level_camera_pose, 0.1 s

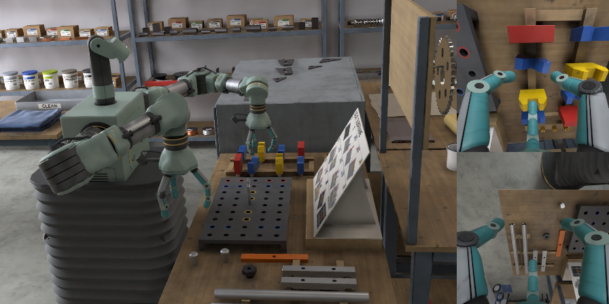R -155 606 1266, 0 100 0, 61 0 79, 104, tips 0 -60 146, 52 30 147, -52 30 147. L 67 755 2017, -2 100 5, -36 -6 93, 67, tips 0 41 147, 36 -20 147, -36 -21 147. Base. Camera 867, -2 35 94, 100 7 0
R461651567500600500561500579104t500500500i500500500m500500500 L517689754498600505464494593067t500500500i500500500m500500500 B500500500

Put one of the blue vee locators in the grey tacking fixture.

L516689754499600506486494599067t500501500
